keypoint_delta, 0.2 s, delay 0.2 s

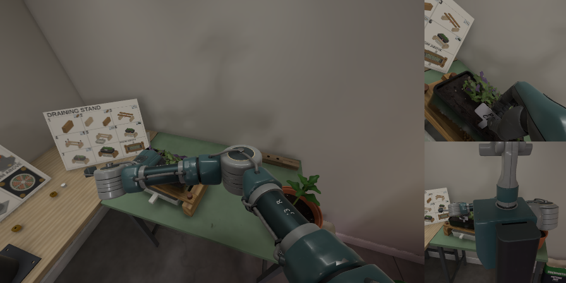R -223 505 390, 11 95 30, 18 -31 93, 1, tips 14 38 124, 19 55 126, 4 53 125, -12 50 122, -27 51 109. Base. Head -3 43. Camera 694, 0 68 73, 100 0 0

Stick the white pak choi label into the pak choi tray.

R499500498498505487503496514t500494500i500510500m500509500r500512499l500512500 B500500500 E501500
